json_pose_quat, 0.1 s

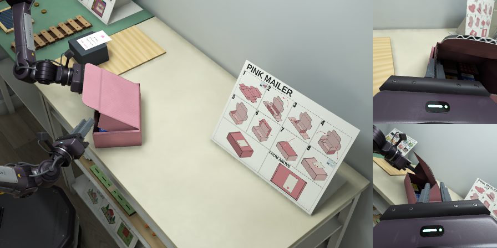R 418 -108 959, 49 87 5, 70 -43 57, 25. L 461 147 895, 95 4 -32, 7 -99 9, 3. Base. Camera 649 -1207 2090, 5 69 -73, 100 -7 0
{"right": {"position": [0.418, -0.108, 0.959], "rotation": [0.163, -0.463, -0.510, -0.707], "gripper": 0.025}, "left": {"position": [0.461, 0.147, 0.895], "rotation": [0.015, 0.811, 0.054, 0.582], "gripper": 0.003}, "base": [0.000, 0.000, 0.000]}

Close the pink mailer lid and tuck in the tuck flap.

{"right": {"position": [0.420, -0.108, 0.967], "rotation": [0.176, -0.405, -0.561, -0.700], "gripper": 0.028}, "left": {"rotation": [0.014, 0.811, 0.054, 0.582], "gripper": 0.004}}
